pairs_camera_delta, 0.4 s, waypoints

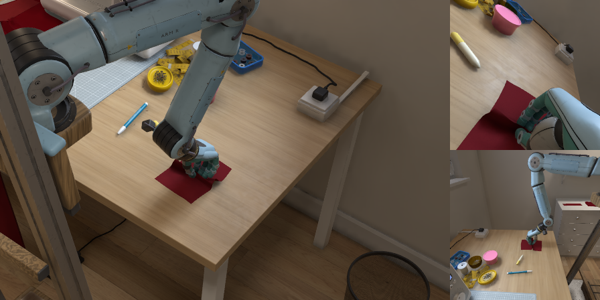R -79 58 1950, -7 73 68, 60 -51 61, 2, tips 16 41 122, 21 57 124, 4 58 124, -12 55 122, -28 57 109. Camera 1378, 8 -73 -67

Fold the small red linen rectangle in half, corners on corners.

position x=+1 y=-3 z=-3 grip=-1 thumb thumb_x=+0 thumb_y=+0 thumb_z=+0 index index_x=+0 index_y=+0 index_z=+0 middle middle_x=+0 middle_y=-1 middle_z=+0 ring ring_x=+0 ring_y=-1 ring_z=+0 little little_x=+0 little_y=-1 little_z=+0
